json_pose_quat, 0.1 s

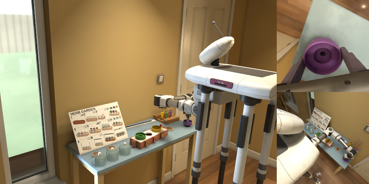R 596 -329 40, 1 0 -100, -62 79 0, 77. Base. Camera -710 1349 900, 74 -62 -28, -64 -77 3
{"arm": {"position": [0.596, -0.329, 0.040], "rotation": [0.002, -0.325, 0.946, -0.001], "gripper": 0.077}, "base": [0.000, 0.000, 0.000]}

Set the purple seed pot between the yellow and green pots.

{"arm": {"position": [0.596, -0.325, 0.046], "gripper": 0.067}}
